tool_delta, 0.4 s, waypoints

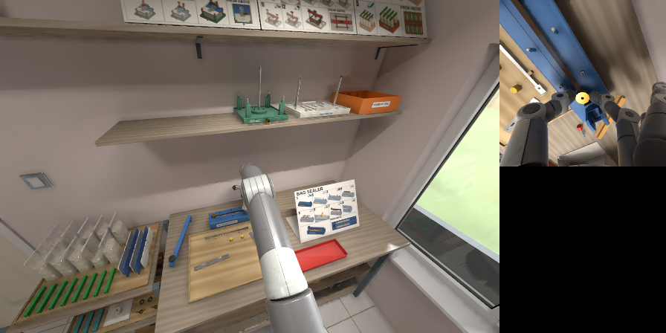R -9 797 781, 0 100 0, 33 0 94, 23, tips 0 -25 176, 30 120 161, 0 21 178, -30 120 160. Base. Camera 886, 0 53 85, 100 0 0

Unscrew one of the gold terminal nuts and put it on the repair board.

R500500500500500418481t500517494i500488509m500475490r500488508 B500500500
